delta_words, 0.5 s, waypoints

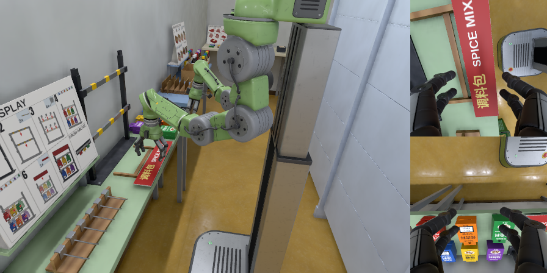R -43 578 1382, -17 99 2, -13 0 -99, 79, tips 18 -48 147, 18 47 147, -18 47 147, -18 -47 147. L -201 624 997, -3 100 4, 96 4 -29, 84, tips 18 50 146, 18 -50 147, -18 -50 146, -18 50 146. Base. Camera 698, 3 47 88, 100 -6 0

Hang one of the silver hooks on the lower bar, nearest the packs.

R left 1 tipaway 0 open 1t500500500i500501499m500501499r500500500 L left 25 up 45 near 100 tipaway 4 cw 22 tipleft 3 close 23t500487500i500511500m500513500r500488500 B500500500
